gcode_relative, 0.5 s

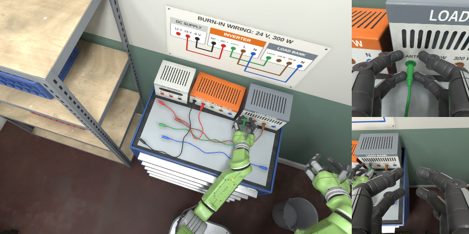R 510 -191 317, 76 0 -65, 0 -100 0, 18, tips 18 -17 146, 18 17 147, -18 17 146, -18 -17 147. L 692 37 60, 93 2 -36, 2 -100 0, 21, tips 18 19 147, 18 -18 147, -18 -12 144, -18 11 144. Base. Camera 212 238 1141, 35 10 -93, 30 -95 1

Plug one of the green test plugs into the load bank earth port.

T1 G91 G1 X-1.0 Y0.0 Z0.4 A0.0 B0.0 C0.0 S17.9
T2 G91 G1 X-0.5 Y-0.1 Z0.4 A0.0 B0.0 C0.0 S23.1
T2 M100 (middle) 0.0 -7.2 4.0
T2 M100 (ring) 0.0 7.8 4.2
